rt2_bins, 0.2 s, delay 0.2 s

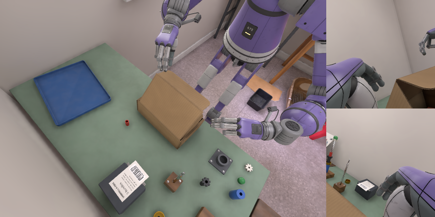R 451 -113 260, 30 32 -90, 88 27 39, 52, tips 15 12 125, 24 79 126, 6 79 126, -10 40 66. L 456 167 182, 30 -71 -63, -68 31 -67, 53, tips 15 -13 124, 24 -81 126, 7 -80 126, -10 -40 66. Base. Camera 818 166 686, -44 -30 -85, -70 71 11

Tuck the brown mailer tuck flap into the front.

0 126 148 114 114 127 103 147 128 131 127 128 127 127 128 127 127 128 128 127 128 128 128 128 128 128 136 128 128 128 128 127 128 128 129 127 128 128 128 128 128 128
